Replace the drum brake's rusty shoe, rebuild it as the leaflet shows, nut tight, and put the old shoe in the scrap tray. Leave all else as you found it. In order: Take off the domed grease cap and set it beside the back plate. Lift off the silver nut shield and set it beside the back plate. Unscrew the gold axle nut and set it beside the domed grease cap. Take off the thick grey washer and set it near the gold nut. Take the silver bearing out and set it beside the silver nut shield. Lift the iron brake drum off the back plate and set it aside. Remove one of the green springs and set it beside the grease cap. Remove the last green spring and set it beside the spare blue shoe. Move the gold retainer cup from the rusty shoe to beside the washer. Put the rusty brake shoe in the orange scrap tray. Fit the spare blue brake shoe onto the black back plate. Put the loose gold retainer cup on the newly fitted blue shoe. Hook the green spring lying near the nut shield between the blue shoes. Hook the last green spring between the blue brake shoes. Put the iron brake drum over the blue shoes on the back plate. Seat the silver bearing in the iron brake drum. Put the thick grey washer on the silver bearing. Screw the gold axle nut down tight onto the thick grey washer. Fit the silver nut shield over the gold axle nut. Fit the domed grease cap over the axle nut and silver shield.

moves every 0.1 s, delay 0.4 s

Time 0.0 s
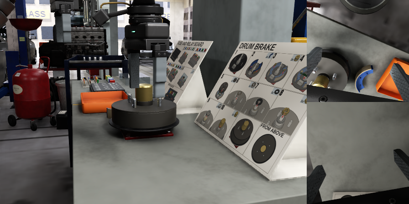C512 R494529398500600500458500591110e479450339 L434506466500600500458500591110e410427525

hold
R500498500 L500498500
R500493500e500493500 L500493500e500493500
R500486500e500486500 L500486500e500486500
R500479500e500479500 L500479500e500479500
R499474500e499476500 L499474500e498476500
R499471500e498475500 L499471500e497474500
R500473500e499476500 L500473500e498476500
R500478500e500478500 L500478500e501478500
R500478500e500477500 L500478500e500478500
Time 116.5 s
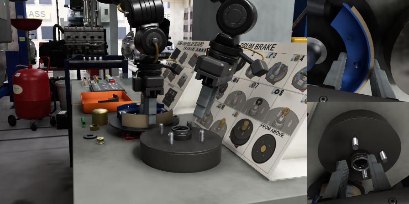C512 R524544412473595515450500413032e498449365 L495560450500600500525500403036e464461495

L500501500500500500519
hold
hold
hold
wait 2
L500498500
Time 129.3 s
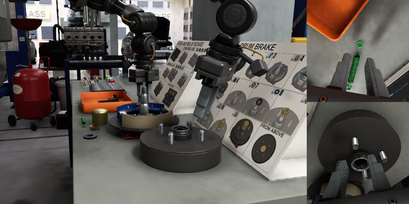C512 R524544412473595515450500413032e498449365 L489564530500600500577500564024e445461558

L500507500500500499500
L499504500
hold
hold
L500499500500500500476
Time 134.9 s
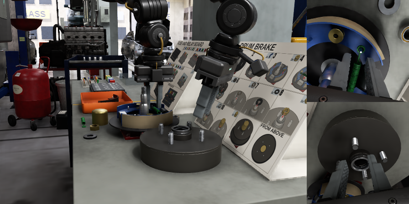C512 R524544412473595515450500413032e498449365 L498555477500600500597500525024e462458518

L447500518500499500500e488496538
L442503520e487501537
L442503520e487502533
L442505519e487505531
L442508519e488507526
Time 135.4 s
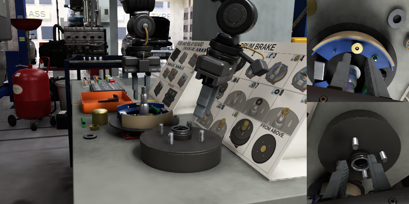C512 R524544412473595516450500413032e498448365 L486550481500600500597500525024e460451527

L442511519
L445513518
L450518516
L459521514500499500500
L474521508
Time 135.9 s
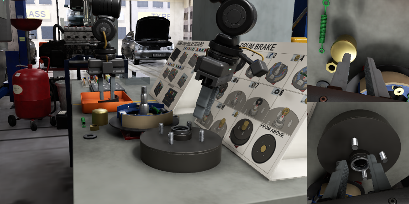C512 R524544412473595515450500413032e498449365 L457552491500600500597500526024e454453543

L488518504
L497512501
hold
L500502500
hold
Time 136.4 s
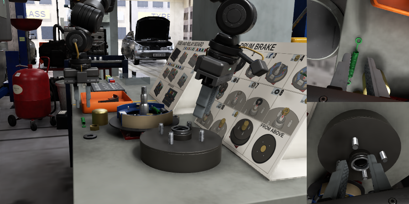C512 R524544412473595515450500413032e498449365 L438561498501600500596500526024e450463551

hold
hold
L500501499
L500504499500501500500
L500511499
L500517500500501501500
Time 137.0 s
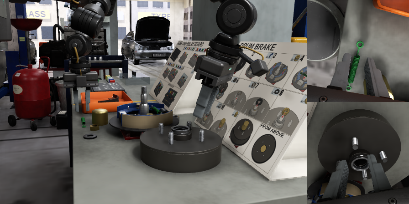C512 R524544412473595515450500413032e498449365 L438563498500600500596500526024e450466551

L499517500
L500513500e500508499
L500507500e500504499
L500503500e501500500
Le500500501
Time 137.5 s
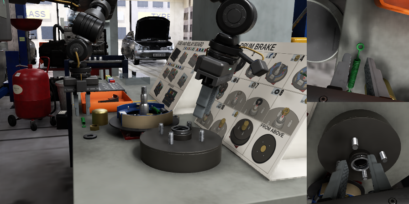C512 R524544412473595515450500413032e498449365 L438568498499600500597501525024e449470551

hold
hold
L500500500500500500476
hold
hold
hold
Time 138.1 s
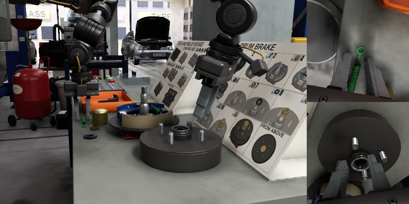C512 R524544412473595515450500413032e498449365 L438571498499600500597501525024e449472550

hold
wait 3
L500496500
L501490499
L504476497
L510463493
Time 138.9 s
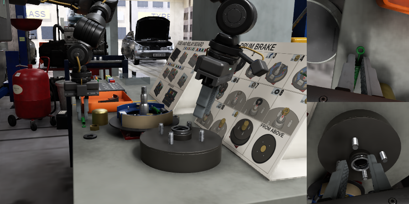C512 R524544412473595515450500413032e498449365 L438571498499600500597501525011e449472550

L523458486
L535461479
L545471473
L550479470
L554488468e514487467
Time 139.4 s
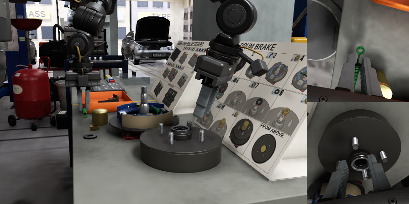C512 R524544412473595515450500413032e498449365 L440560496500600500597500525011e451465549

L553494469e514491464
L550500471e513498465
L544503474
L531508481
L519508489
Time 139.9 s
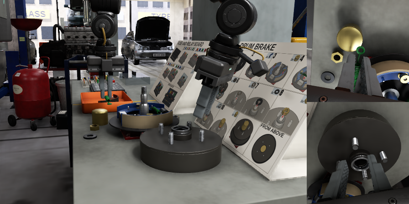C512 R524544412473595515450500413032e498449365 L463549482499600500597501525011e456452537

L508508496
hold
L500502500
L499501500
hold
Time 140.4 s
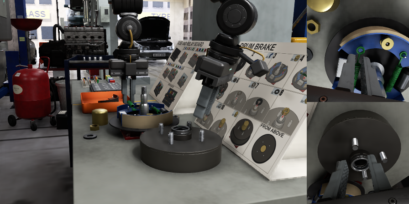C512 R524544412473595515450500413032e498449365 L479551472499600500597501525011e461453524

hold
hold
L500502501500501500500
L500505501500502499500
L500510501
L500512500
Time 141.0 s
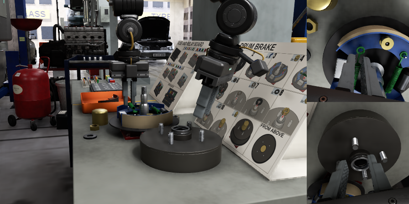C512 R524544412473595515450500413032e498449365 L479552472499600500597501525011e461454523

L500510500
L500506500
hold
hold
L500500500500500500513
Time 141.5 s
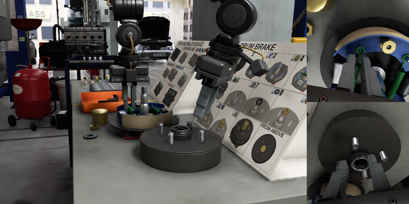C512 R524544412473595515450500413032e498449365 L480556473500600500597500523011e462457523

hold
hold
hold
hold
L500497500
L500491500
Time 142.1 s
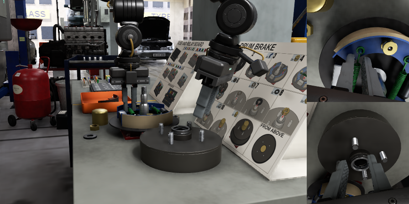C512 R524544412473595515450500413032e498449365 L480557473500600500597500523021e462458523

L500476500
L500462500
L500454498500499500500
L502455493499496500508e496467498
L508464481497491499500
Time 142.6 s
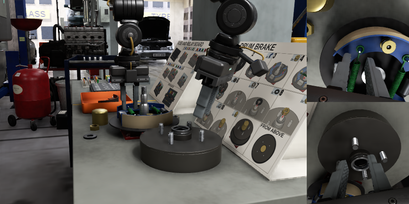C512 R524544412473595515450500413032e498449365 L480555473500600500597500523024e462457523

L513474469495486498500
L517486462494482498500
L518494459493481497500
L519500459493481496500
L519503459493481496500
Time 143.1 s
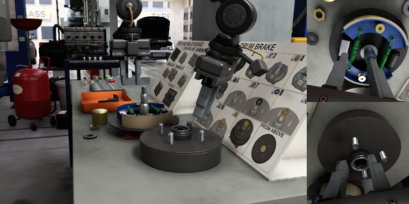C512 R524544412473595515450500413032e498449365 L482535468502600497595499531032e460443523

L519505459494480495500
L519507459494480495500e504512470
L519509459494481494500e503513468
L520512460494481494500e502516467
L518514462495482493500e501519465
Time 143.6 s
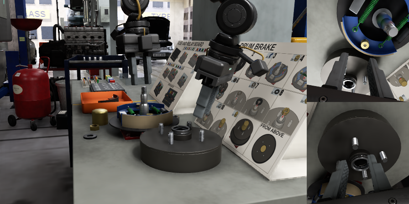C512 R524544412473595515450500413032e498449365 L491534448509599488580500560032e463446512

L517515467496483494500e499517467
L511516477498488495500
L506515488499494497500
L503509496499498499500
L501505500
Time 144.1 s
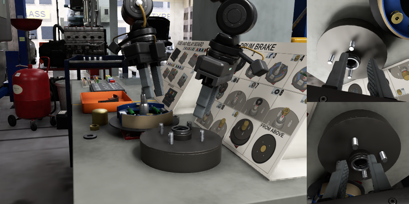C512 R524544412473595515450500413032e498449365 L500539429522596485557500582032e464454496

L500502501
hold
hold
hold
hold
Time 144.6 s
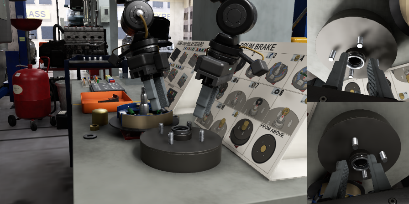C512 R524544412473595515450500413032e498449365 L502544424527595485550500587032e463459489

R500503501 L499504500
R500509501 L500509500
R500521500500499500500 L500521499
R501531500 L502530499500499499500
R501532500 L501532500
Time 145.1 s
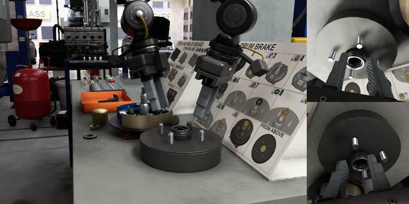C512 R524544412473595515450500413032e498449365 L502544424527595485550500587032e463459489

R501525501 L501525501
R500515500 L500515501
R499507501 L499507500
L499501499
hold
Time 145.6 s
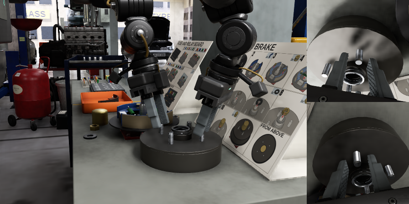C512 R525556412473595515451500413032e499456368 L503556424527595485549500587032e463467488

R500500500
R500500500500500500468 L500500500500500500468
hold
hold
hold
R500500500
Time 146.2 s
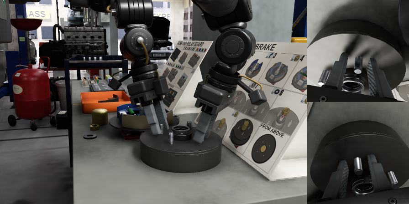C512 R525559412473595515451500413032e499459369 L502559424527595485549500587032e463470487

hold
hold
hold
R500497500 L499497500
R500492500 L499492500
R500480500 L499480500e501482501
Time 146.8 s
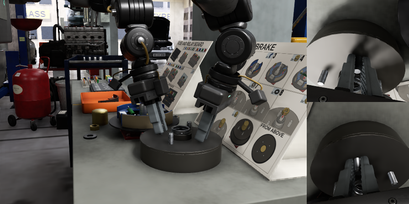C512 R524559412473595515451500413011e499459368 L503559424527595485549500587011e463470487

R500466500 L499465500
R499451502 L498451501
R496444503 L494443503
R495442509 L493442509
R493446515 L491446515500501499500
R489454523 L487454523e499468530
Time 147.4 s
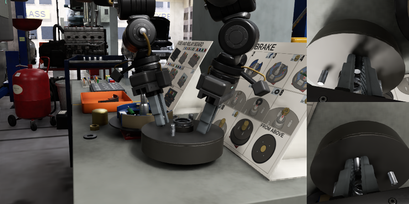C512 R525552412472595516451500413011e499455367 L503552424527595485549500587011e463465488

R486459530 L484459530e498472535
R482466537 L481466537e497478540
R480472541 L478471542e495481544
R478480544e498489525 L477479544e492481546
R478485544e498492528 L477484545e489476544
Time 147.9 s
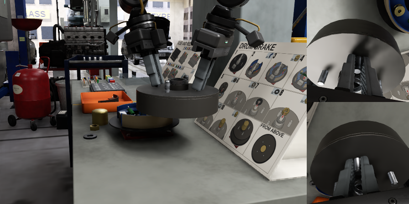C512 R522529418472595516451500413011e497441366 L500529430527595485549500587011e464450496

R478489545e498496530 L477489546e487479545
R477493545e498499532 L476492546e486486545
R477497545500500499500e498502534 L476496545e485495545
R479499543e497503533 L478499543e485498542
R482502535e497505529 L481501536e486501535
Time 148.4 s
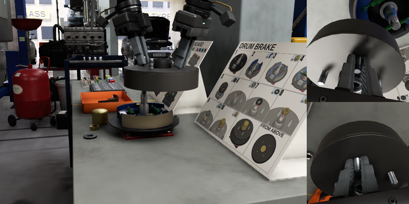C512 R513520439472595515451500413011e496435376 L491519451527595485550500587011e461440517

R487504525e497505523 L485503526e490503525
R492509513e499508514 L491509513e496508513
R497515504e501511508 L495515504e500512505
R499518499e502512504 L497517499e502514501
R500515498e501510502 L498514499e503511499
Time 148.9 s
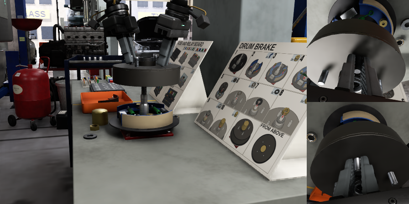C512 R503521459473595515450500413011e495437391 L481521471527595484550500587011e454438538

R499508499e501505502 L498508500e501505499
Re500501501 L497501500500501500500e500501500
R498496499 Le500499499
hold
hold
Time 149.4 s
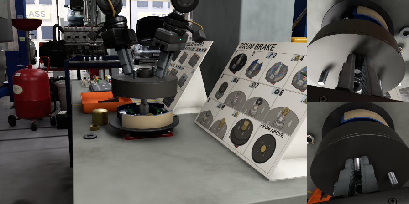C512 R502530461472595516451500413011e496443395 L480529473527595485550500587011e454445541

hold
hold
R498497500 L497498500
R498500500 L496501500
R497507499 L496507500e501505499
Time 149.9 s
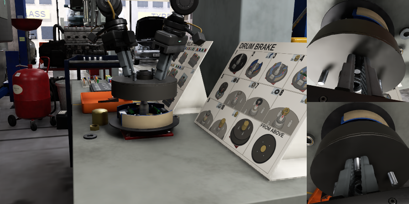C512 R502531461473595516450500413011e496444395 L480530473527595485550500587011e454446541

R498512499 L497512500e502510498
R499517499 L497517499e503515497
R499518499 L497518500e502517499
R498516499 L497516500e502514498
R498511499 L497511500e501509499
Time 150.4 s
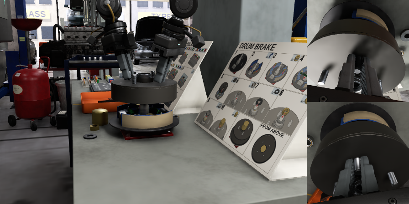C512 R502534461473595516450500413011e496445395 L480533473527595484550500587011e454448541

R498504499 L497504500e502504497
R499500500 L497500501e502501497
R499497500 Le501497498
hold
hold
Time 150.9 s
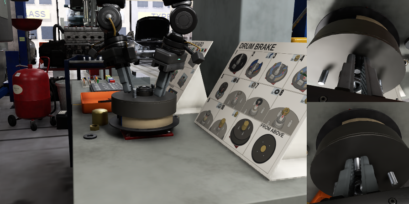C512 R502543461473595515450500413011e497451396 L480543473527595484550500586011e455456541

hold
R499496500 L497497500
R499499500 L497499500
R499504500 L497504500
R499508500 L498508501
R499509500 L498509501
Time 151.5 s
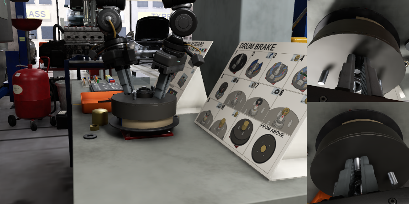C512 R502544461473595516450500413011e497453397 L480544473527595484550500586011e455457541

R499506500 L497506501
R499502500 L497502500e501499498
Le501496498
hold
L498497501
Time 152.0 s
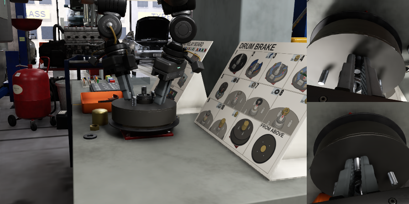C512 R502549461473595515450500413011e497456398 L480548473527595484550500586011e455461541

hold
hold
R498501500500500500521 L498501500501500500521
hold
hold
hold
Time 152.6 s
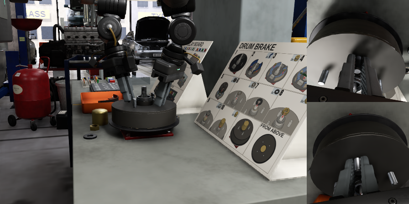C512 R502549461473595515451500413011e497456398 L480549473527595484550500586011e455461541

R501500499 L500500500500500501515
R500497499 L500497500
R500492499 L500492500500500500500
R499480500 L500482500
R500470499 L501474501500501500500
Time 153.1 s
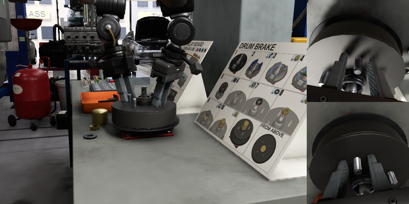C512 R501550461473595515451500413032e497457398 L479550473527595485550499586032e455461541

R499470495500502499500e500475490 L507475505501505502500
R498477488499505498500e502481482 L515484509502509503500
R496483473498510497500e504485466 L523492514504514505500
R496485459497514496500 L528496516505518506500
R494486448496517495500 L530498517505519506500
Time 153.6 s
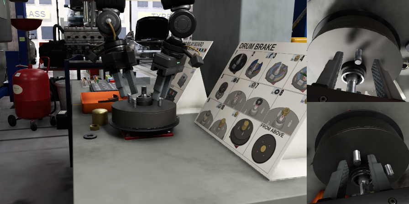C512 R502543461473595515450500413032e497453397 L480544473527595484551500586047e455457541

R494485444495518495500 L530499517505519505500
R492486443494519495500 L530502519506519505500e507492483
R492486444494519495540 L531504520506520504500e509492477
R492488444494519496540 L531508520507519504500
R493488444493519497540 L530513520507519503500
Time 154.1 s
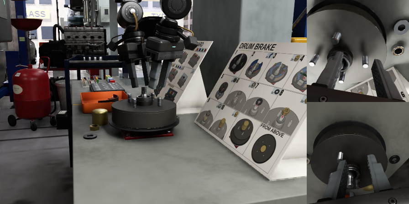C512 R500534447482597516436500423032e498445379 L491539480516598485570500572047e454452542

R493489442493519497537e487487460 L531520520507519503500
R493489444493518497500e485485462 L530528519507519503500
R493491450493516498500e486487467 L523535515506514502500
R494494457494514499500e486484476 L515537510504509500500
R495498469495510499500e490487484 L507532505502504499500
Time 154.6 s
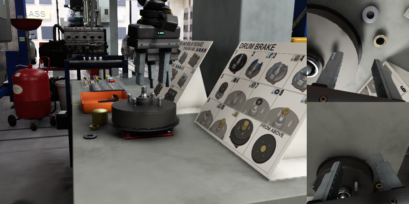C512 R496528419494599510415500448058e495439354 L505542489504600492589500546047e459450531

R497501481497507499500 L502524503501502499500
R498502493498503500500 L500514501
R500502497 L500507500
hold
R500501500
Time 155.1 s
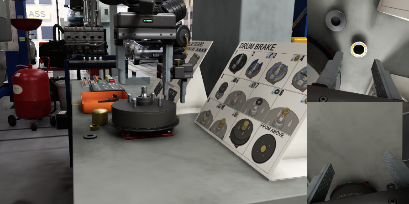C512 R493524396500600502404500471080e488432339 L516557495500600499597500526047e463460516

hold
hold
hold
L500502501
L500505500
